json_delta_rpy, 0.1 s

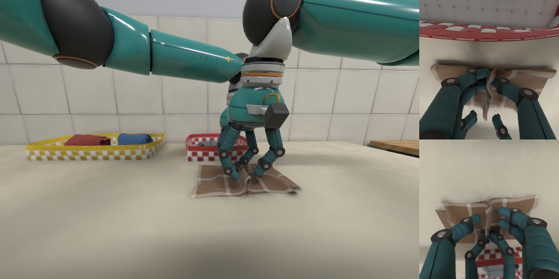R 429 -87 823, 16 4 -99, 0 100 4, 30, tips 0 -24 145, 12 23 146, -12 23 146. L 513 -88 797, -16 4 -99, 2 -100 -4, 0, tips 0 8 143, 12 -8 144, -12 -8 145. Base. Head -3 12. Camera 185 -5 934, 98 -5 -21, -5 -100 0

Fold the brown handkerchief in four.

{"right": {"position": {"x": -0.5, "y": -0.5, "z": -2.5}, "grip": 0.24}}
